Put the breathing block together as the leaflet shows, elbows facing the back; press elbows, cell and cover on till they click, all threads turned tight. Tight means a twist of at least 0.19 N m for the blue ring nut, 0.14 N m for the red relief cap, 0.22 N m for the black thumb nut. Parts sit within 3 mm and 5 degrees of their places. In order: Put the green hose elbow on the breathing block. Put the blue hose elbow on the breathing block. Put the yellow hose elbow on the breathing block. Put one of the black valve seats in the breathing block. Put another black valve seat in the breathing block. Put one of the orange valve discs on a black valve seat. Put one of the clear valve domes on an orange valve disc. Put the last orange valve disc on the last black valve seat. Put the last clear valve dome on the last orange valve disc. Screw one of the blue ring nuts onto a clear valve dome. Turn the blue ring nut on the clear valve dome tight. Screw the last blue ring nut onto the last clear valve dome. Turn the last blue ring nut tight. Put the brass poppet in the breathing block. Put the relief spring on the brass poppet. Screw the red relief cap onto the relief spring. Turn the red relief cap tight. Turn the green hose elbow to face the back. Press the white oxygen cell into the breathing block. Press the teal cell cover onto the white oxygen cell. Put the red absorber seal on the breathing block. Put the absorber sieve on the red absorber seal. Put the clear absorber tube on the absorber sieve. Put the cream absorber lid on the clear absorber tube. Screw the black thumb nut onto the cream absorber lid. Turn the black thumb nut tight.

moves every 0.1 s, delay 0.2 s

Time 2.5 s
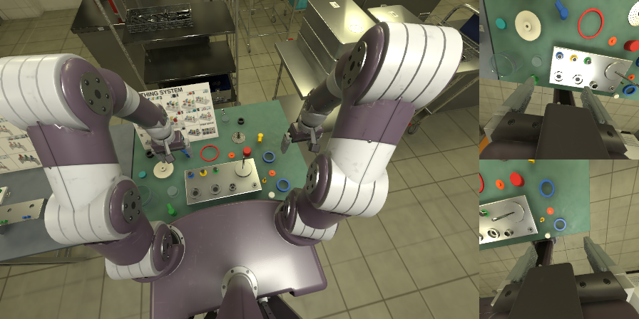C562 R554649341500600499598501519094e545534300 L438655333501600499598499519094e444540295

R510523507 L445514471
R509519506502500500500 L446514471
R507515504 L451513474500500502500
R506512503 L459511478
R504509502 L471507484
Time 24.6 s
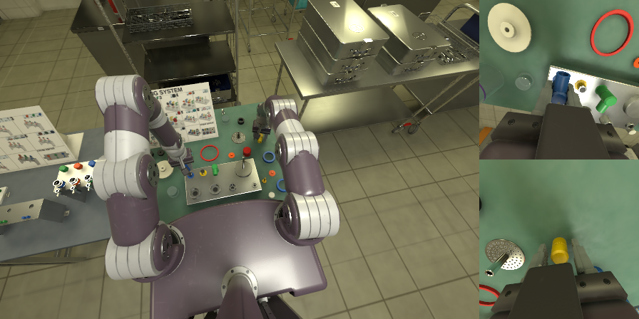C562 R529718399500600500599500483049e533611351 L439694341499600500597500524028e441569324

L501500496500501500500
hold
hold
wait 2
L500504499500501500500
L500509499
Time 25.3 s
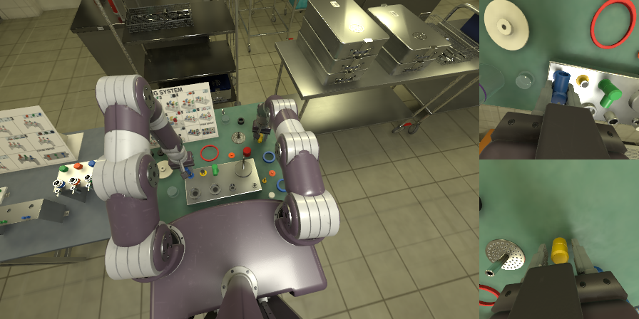C562 R529718399500600500599500483049e533611350 L440694339500600500598500520028e441568323

L500512499
L500513499
L500513498
L500512499
L500512499
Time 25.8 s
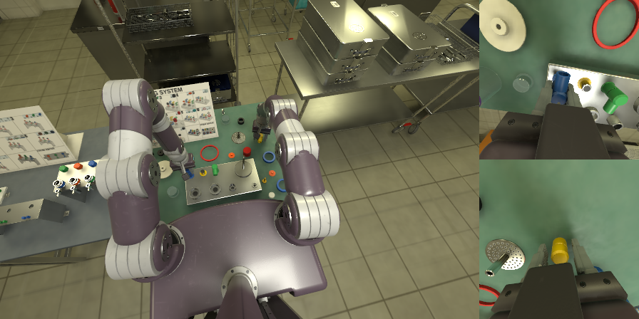C562 R529718399500600500599500483049e533611350 L440700339500600500598500520028e441573325

L499512499
L499511499
L499510499500500500500
L499511499
L499510499
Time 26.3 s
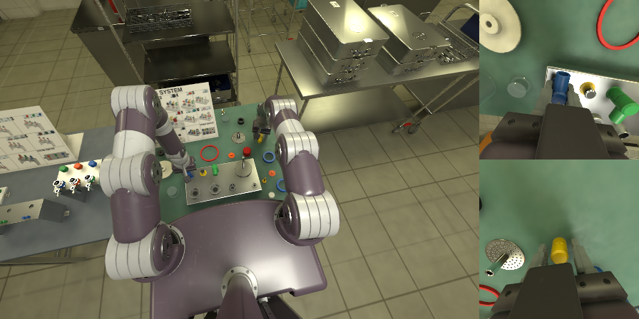C562 R529718399500600500599500483049e533611351 L439705339500600500598500520028e440578328

L499505499
L499501499
L499500499
hold
hold
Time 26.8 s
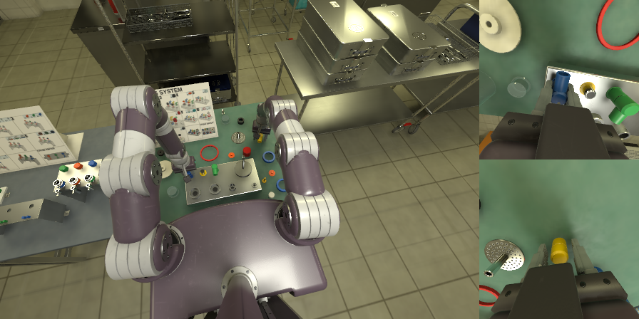C562 R529719399500600500599500483049e533611351 L439705339500600500598500520028e440578328

hold
R499499499500500500469 L499500499500501500532
hold
hold
L500498499
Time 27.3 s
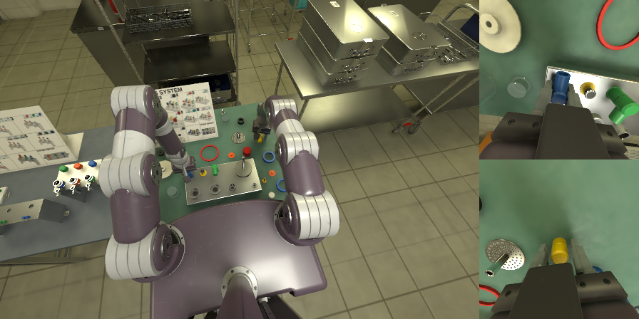C562 R529718399500600500599500483031e533611351 L440705339500600500598500519043e440578327

L500492499
R501498498 L500485499
R500493498 L500475499
R499487498500499500500 L498468499500499499500
R496480494500494500500 L490470500499495499500
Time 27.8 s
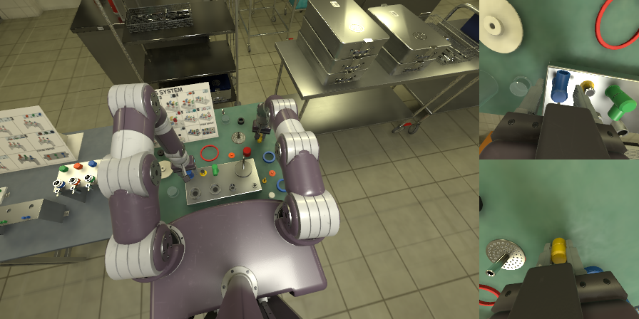C562 R529718399500600500599500483028e533610350 L439702339500600500598500519060e441575326

R492476488499487500500 L479479500499489500500
R484475480500476500500 L462491502500482500500
R478477473500467500500 L448502503500477500500
R475478469499463499500 L440512503499475500500
R474479468499462499500 L438518502499476500500
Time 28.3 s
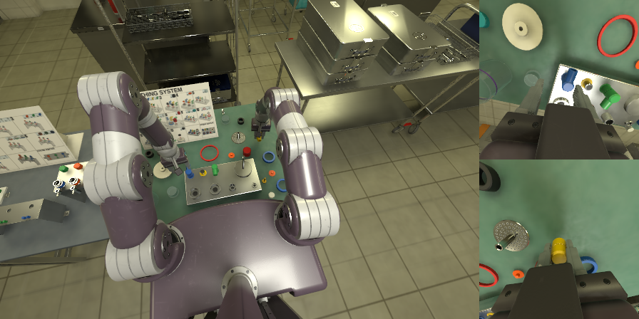C562 R525709395500600501600500503028e531598349 L430690340500600500594500534060e434565320

R474480468499461500500 L439522502500476501500
R475480468499461500500 L441523502500477501500
R476480468499461500500 L447521502500480501500
R476481467499461500500 L455518502501483501500
R475481467499461500500 L469513501501488502500
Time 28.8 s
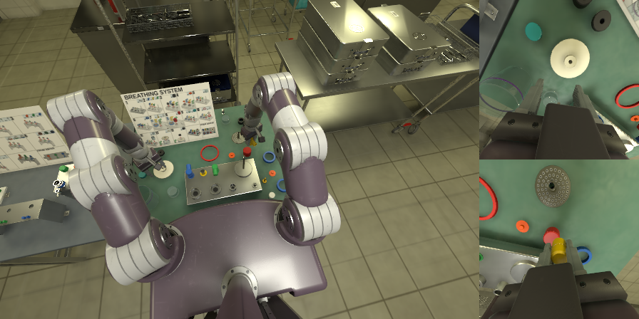C562 R513698379500600501575499566028e522581342 L400700342502600499571500571060e412577319

R475481467499461500500 L482507501500493502500
R476481467499461500500 L492503500500497501500
R476480467500462501500
R476480466500462501500
R475480465499461500500
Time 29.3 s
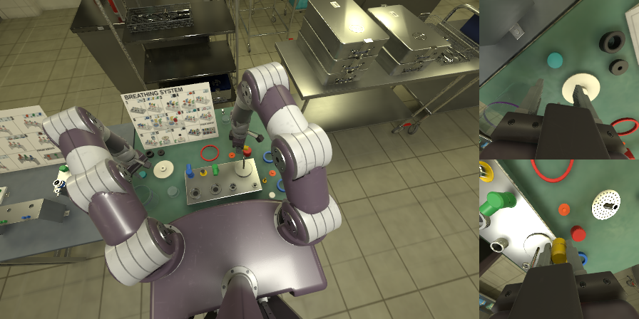C562 R500688362500600500513500599028e514569332 L385706343501600499556500583060e403586317

R475479464499461500500
R474478464499461500500
R475478462500461500500
R475477461500461500500
R475477460499461500500
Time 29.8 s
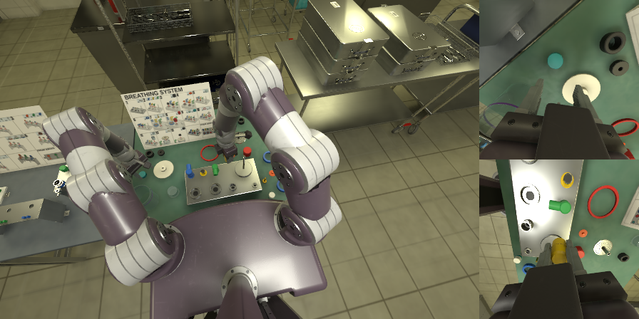C562 R486677344500600500446500584028e506558318 L385706343501600499556500583060e403586317

R474477460499461500500
R474476459499461501500
R475476460499462501500
R478479463499466500500
R480482468499470500500
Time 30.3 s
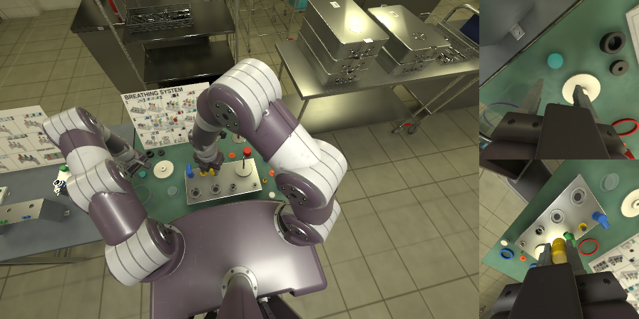C562 R473665324500600501404500528028e502548301 L385706343501600499556500583060e403586317

R485486477499478501500
R491491485499486501500
hold
R500498498
hold
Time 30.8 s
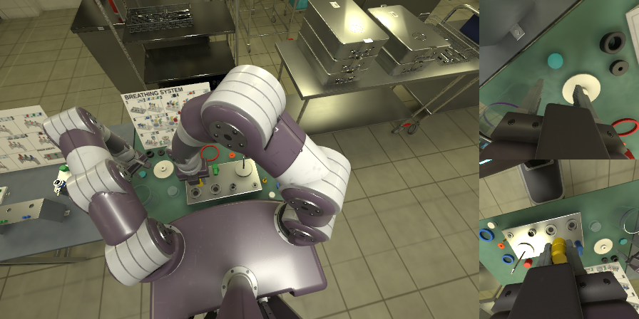C562 R464657311500600500402500482028e502544292 L385706343501600499556500583060e403586317

R501499499
hold
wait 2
R503499500 L502498500
hold
hold
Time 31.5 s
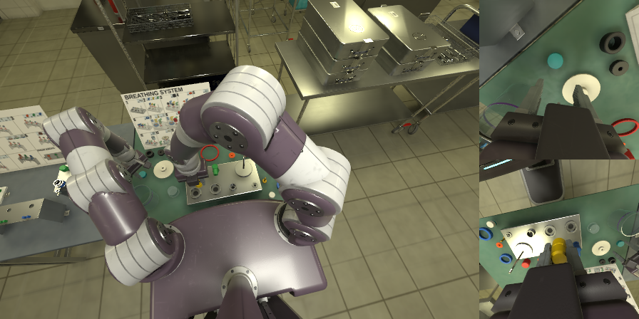C562 R463657310500600500402500481028e502544292 L385706343501600499556500583060e403586317

hold
hold
B504500500
B514500500
B528500501
B541500501
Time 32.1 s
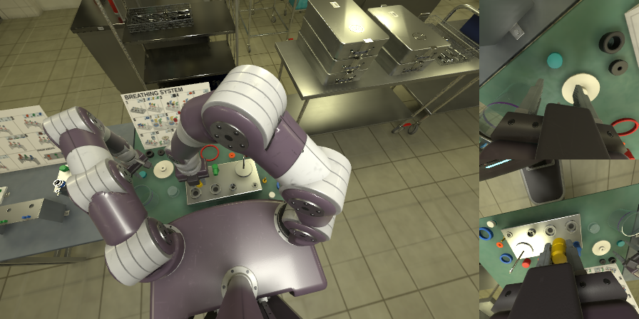C562 R463657310500600500402500481028e502544292 L385706344501600499556500583060e403586318

B549500501
B551501501
B548501501
B539500501
R502498494 B526500501
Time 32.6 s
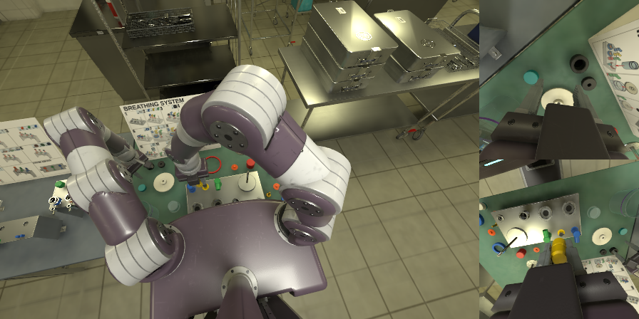C562 R463657310500600499402500481028e502544291 L385706343501600499556500583060e403586316

B511500500
hold
hold
hold
hold
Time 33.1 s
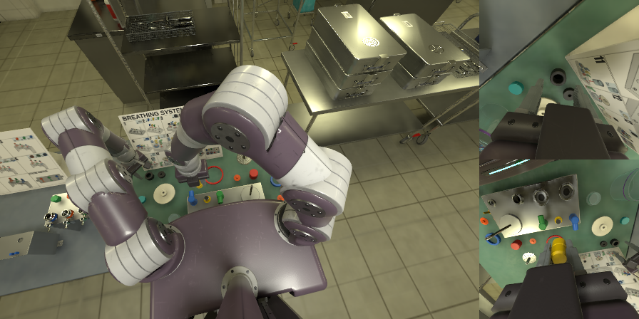C562 R464657309500600500402500481028e502543290 L385706342501600499556500583060e404586316

hold
hold
hold
hold
R501505500 L501504499
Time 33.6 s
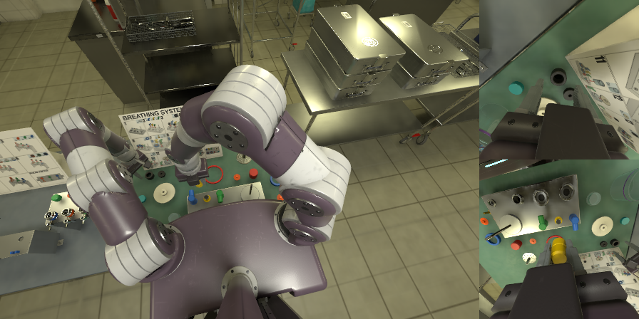C562 R464657310500600499402500481028e502544291 L385706343501600499556500583060e404586317

R500514503 L500510500
R499528506 L500518501
R499540507 L500522501501500501500
R499551504 L500520500
R499556500501499501500 L501513499
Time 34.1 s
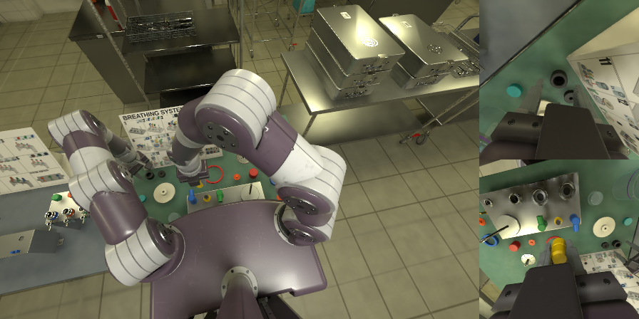C562 R463663312500600499402500481028e498548294 L385710344501600499556500583060e403590318

R500550494 L501505499
R501539490
R501526489501500501500
R501516491
R501509494
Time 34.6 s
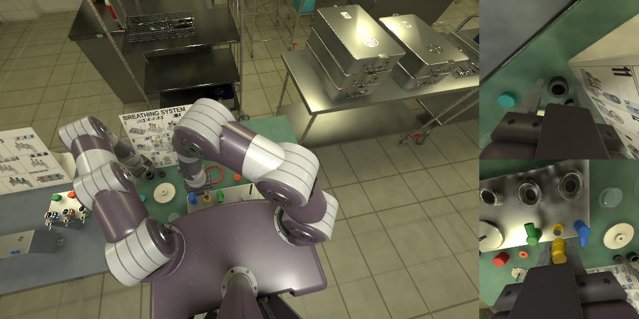C562 R462689311500600500402500480028e485566300 L385717343500600500556500583060e403596319

R501505496
hold
hold
hold
hold
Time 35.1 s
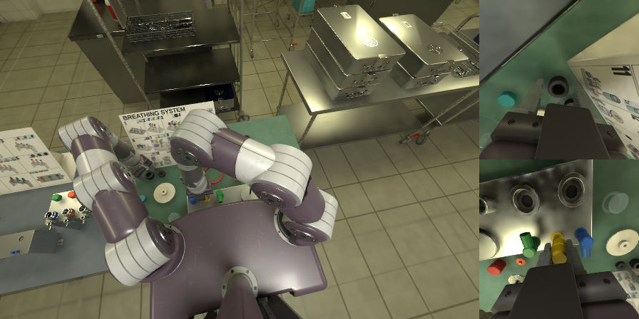C562 R462694308500600500402500480028e482570299 L385717344500600500556500583060e402596319

hold
R503504502
R504509504
R504512504
R503513503500500499500
R502513502 L501499499
R501512500
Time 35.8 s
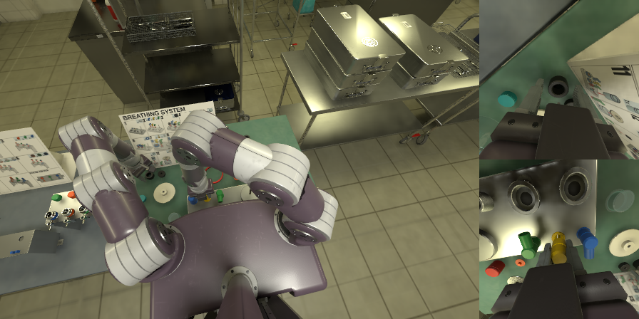C562 R463698310500600500402500480028e481573301 L385717344500600500556500583060e402596319

R501512499
R501512499
R502511499
R502511499
R502511499
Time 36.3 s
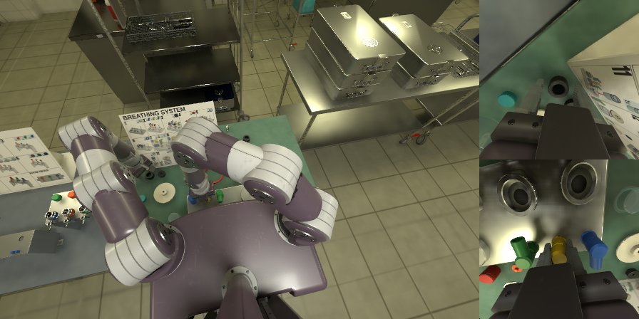C562 R463705310501600500402501480028e479579303 L385717344500600500556500583060e402596319

R502510499
R502506499
R502501499
R502500499
hold
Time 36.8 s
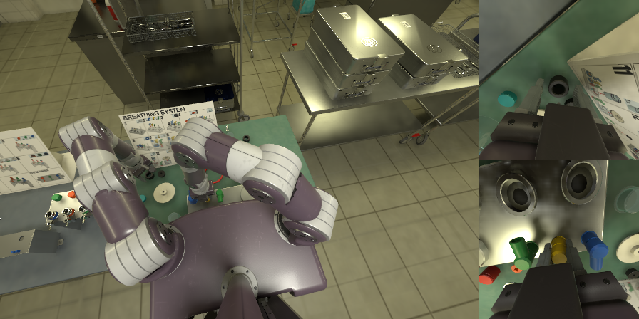C562 R463705311501600500402501480028e479580303 L384717344500600500556500583060e402597319

hold
hold
R502500499500500500514
hold
hold
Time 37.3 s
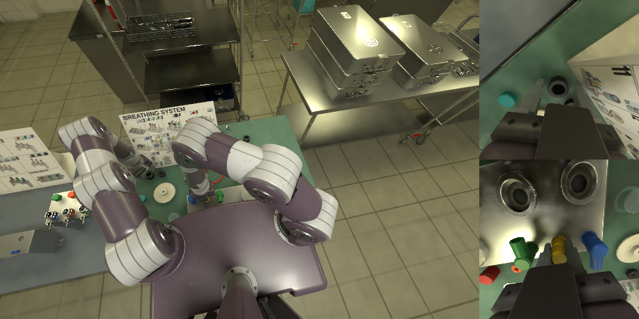C562 R463705310501600500402501480028e479579303 L385717344500600500556500583060e402596319

R500498500
R500493499
R501485499
R502475499
R502469501500501500500
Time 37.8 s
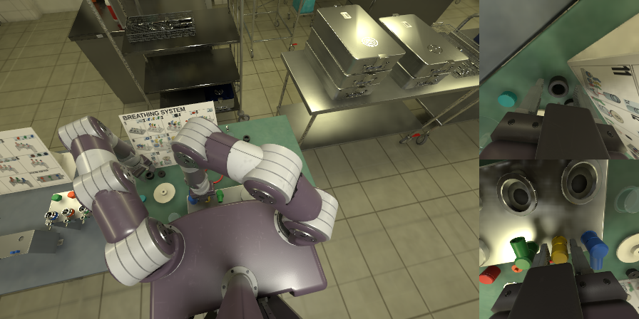C562 R463704310501600500402501480042e479579302 L385717344500600500556500583060e402596319

R505472507500508500500
R509479516500518500500
R514488527500528500500
R519494535500535500500
R521499539500539500500
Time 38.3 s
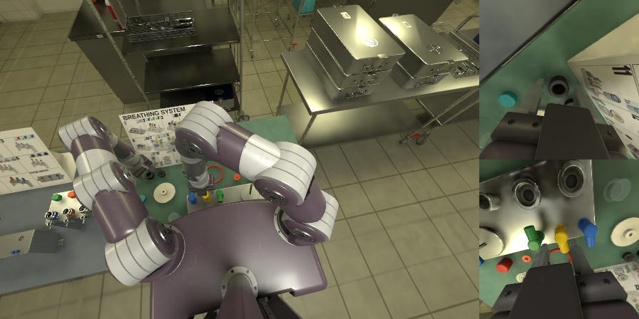C562 R465691314500600500400500492042e485567303 L385717344500600500556500583060e402596319

R522503540500540500500
R522506540500540500500
R522507540500540500500
R523507540501540500500
R524508540501540499500
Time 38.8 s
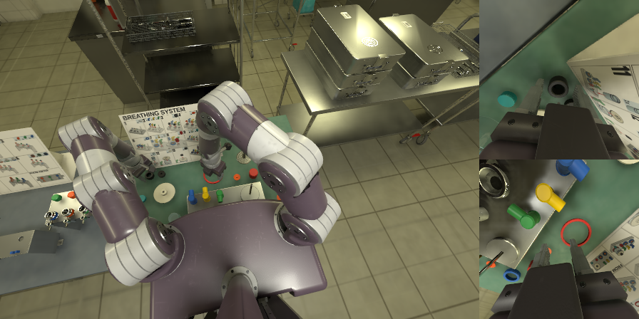C562 R475691334499600499419500558042e494568316 L385717343500600500556500583060e402596319

R524508540500540499500
R523508540501541500500
R523508539501540500500
R522508540501540500500
R523509540501540500500
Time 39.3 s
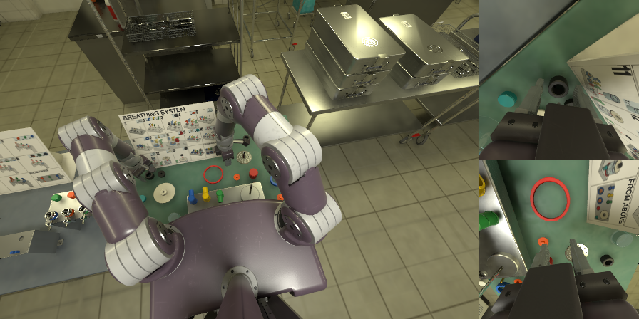C562 R486695355500600499479501598042e504575329 L385717343500600500556500583060e402596318

R523509540501540500500
R523509540500540500500
R523508540500540500500
R523508540501540500500
R522508539501539500500
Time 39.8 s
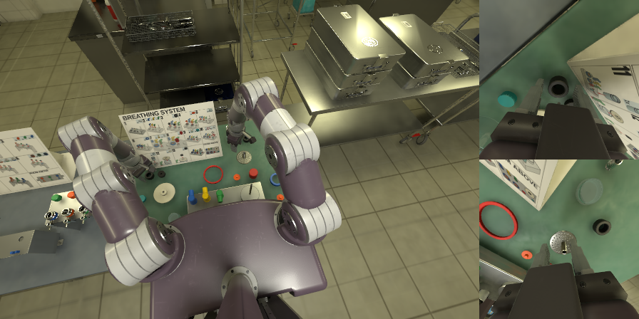C562 R498700376500600499550501586042e513585340 L385717343500600500556500583060e402596318

R520508535501536500500
R518507530501531500500
R513505522501523500500
R508503514501515500500
R505501508501508500500
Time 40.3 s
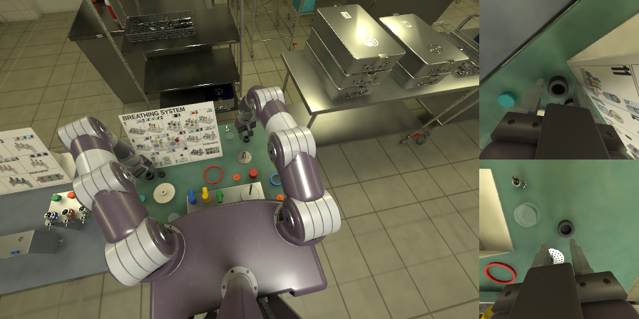C562 R508705395500600500593500536042e521598347 L385717343500600500556500583060e402596318

R503500504501504500500
hold
R501500499500501500500
hold
hold
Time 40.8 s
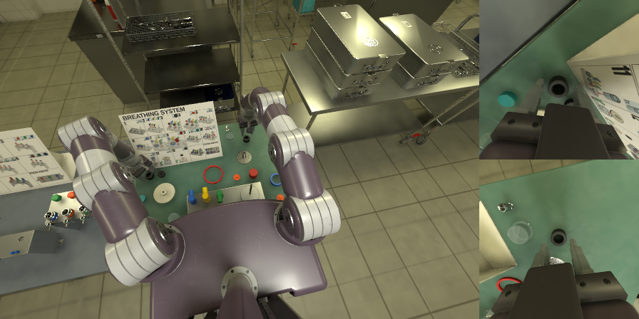C562 R511706400500600500598500521042e523602348 L385717343500600500556500583060e402596318

hold
R501499499500500500518
hold
hold
R500500499
R500504498
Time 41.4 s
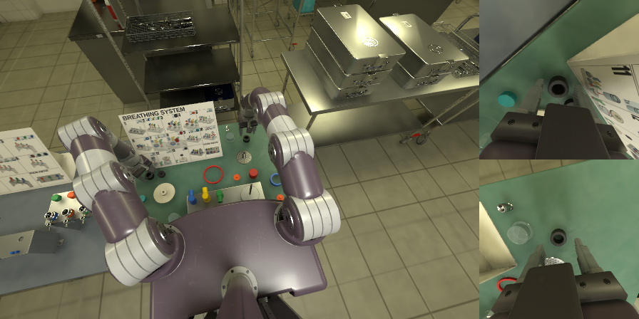C562 R511706400500600500598500520060e523602348 L385717343500600500556500583060e402596318

R500510498
R501518498
R500524497
R500521498
R501514499
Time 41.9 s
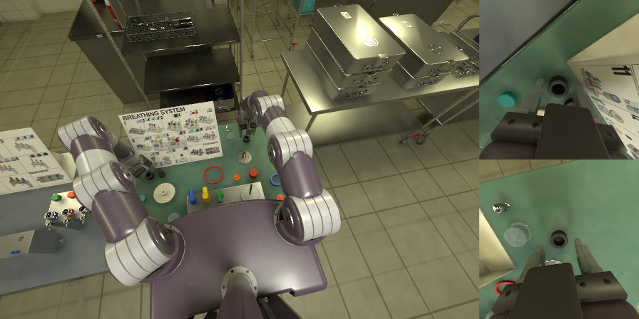C562 R510710400500600500598500520060e523607349 L385717343500600500556500583060e402596318

R501506499
hold
hold
hold
R501499499500500500469 L501499499500500500469
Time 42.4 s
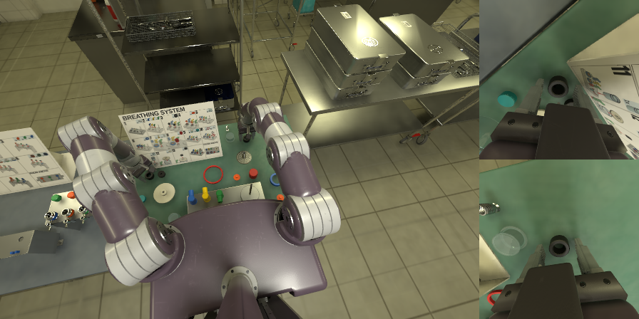C562 R510717399500600500598500520060e523613348 L385717343500600500556500583060e402596318

hold
hold
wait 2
L501498500
R501494499 L501493500
R501487498 L502486499
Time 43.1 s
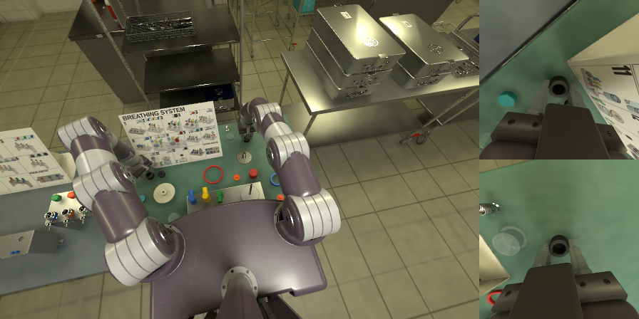C562 R510717399500600500598500520038e523613348 L385717343500600500556500583038e402596318

R499478493 L507479498500503500500
R497471485 L516473499500507500500
R494466474 L531471498500514500500
R492464463 L545472497499520500500
R490462457 L554474498499524500500
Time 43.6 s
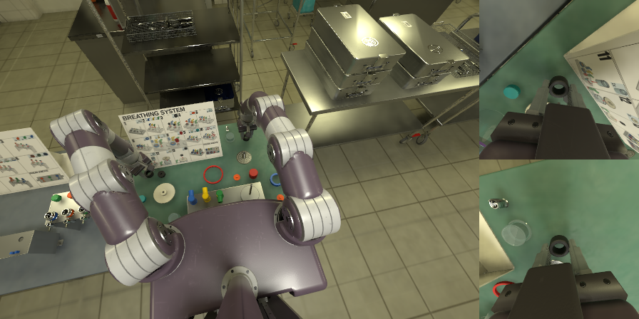C562 R510709396500600501598500520038e522603348 L388709343500600500560500580038e405588318

R490461455499501500500 L557475498499526499500
R489461455 L558476498500526499500
R489462456 L556477497500525499500
R490466461 L550480497499522499500
R492472468 L542483498499519499500
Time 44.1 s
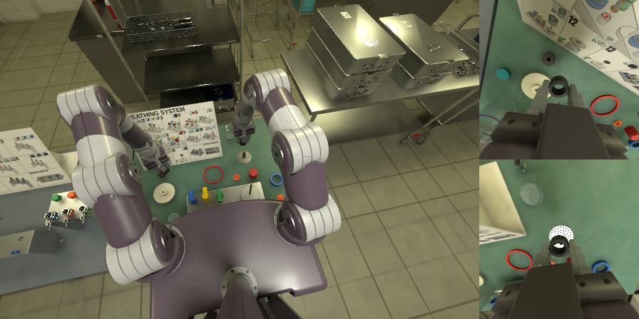C562 R504690376500600502598500519038e517575337 L414695342499600500588500548038e422572320

R494480478 L530488499500513499500
R496488486499501500500 L518493499500508499500
R498494492 L508497499
hold
hold
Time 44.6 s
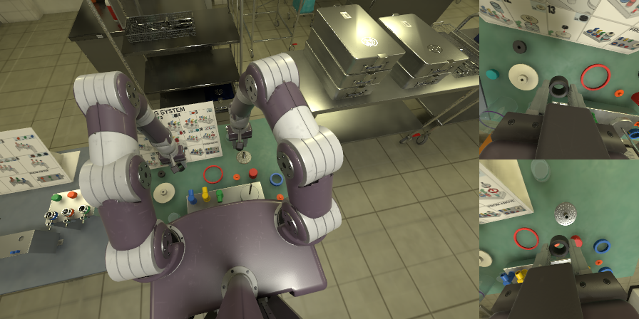C562 R500677362500600501598500519038e515561327 L432688342500600500598500521038e436564320

hold
hold
hold
B494503500
B482509501
B469515501
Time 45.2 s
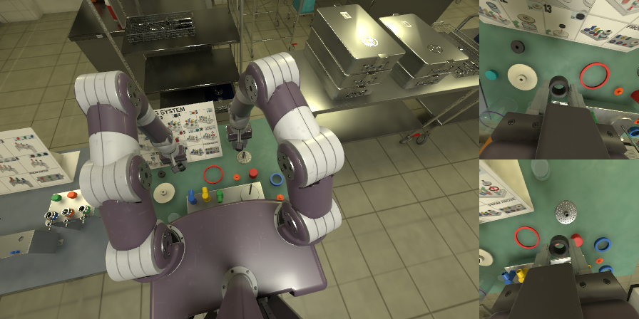C562 R500677361500600500598500519038e516560326 L433688342500600500598500520038e437564319

B459520502
B451524502
B445527502
B444528503
B445527503
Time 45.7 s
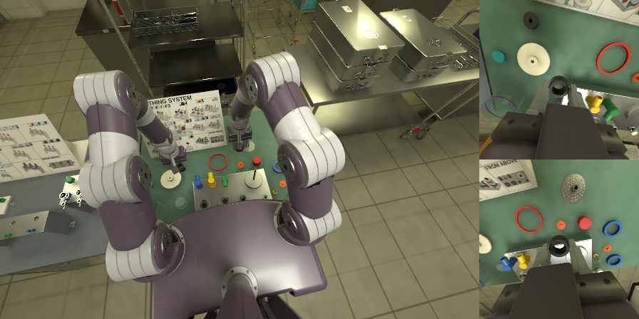C562 R500676360500600501598500519038e516560329 L433687341500600500598500520038e437563322

B450525502
B457521502
B467516501
B479510501
hold
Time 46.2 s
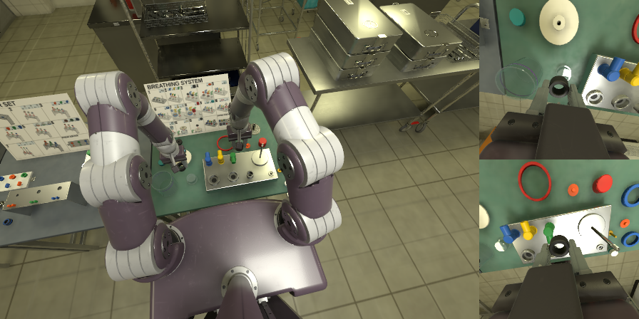C562 R500676362500600501598500519038e517560330 L433688343501600500598499520038e438564323

hold
hold
hold
L500498497
hold
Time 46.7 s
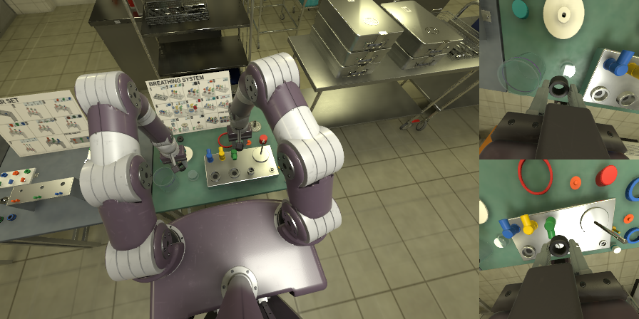C562 R500677361500600500598500519038e515560325 L433688341500600499598500520038e436564319

hold
hold
hold
hold
R500500498
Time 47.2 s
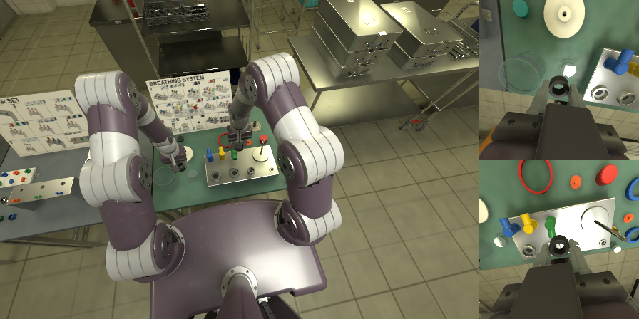C562 R500677361500600500598500519038e516560326 L433688342500600500598500520038e437564320

R499503493
R498509488
R496520479
R493529472
R492531469
